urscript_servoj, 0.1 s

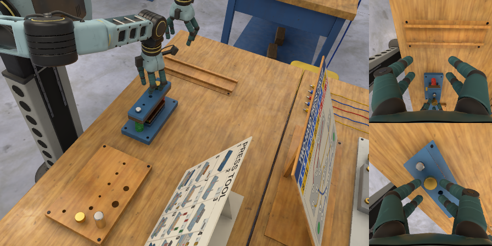R joints 106 10 -108 96 -76 73 -64, 408 32 136, 0 0 -100, 83 -56 0, 34, tips 19 -25 131, 19 25 131, -19 24 131, -19 -24 131. L joints 112 70 -106 123 -82 90 52, 398 263 191, 0 0 -100, 100 1 0, 66, tips 19 41 131, 19 -41 131, -19 -41 131, -19 41 131. Torso joints 743. Camera 791 -629 803, -24 62 -74, 90 43 7
servoj([1.8510, 0.1699, -1.8934, 1.6828, -1.3199, 1.2760, -1.1162]) # right
rq_move(178) # right
set_thumb([0.019, -0.025, 0.131]) # right
set_index([0.019, 0.025, 0.131]) # right
set_middle([-0.019, 0.024, 0.131]) # right
set_ring([-0.019, -0.024, 0.131]) # right
servoj([1.9482, 1.2179, -1.8460, 2.1434, -1.4239, 1.5684, 0.9149]) # left
rq_move(104) # left
set_thumb([0.019, 0.041, 0.131]) # left
set_index([0.019, -0.041, 0.131]) # left
set_middle([-0.019, -0.041, 0.131]) # left
set_ring([-0.019, 0.041, 0.131]) # left
set_torso([0.743])

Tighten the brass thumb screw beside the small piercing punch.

servoj([1.8155, 0.1855, -1.8655, 1.6605, -1.3490, 1.3072, -1.6255]) # right
rq_move(179) # right
rq_move(103) # left
set_thumb([0.019, 0.042, 0.131]) # left
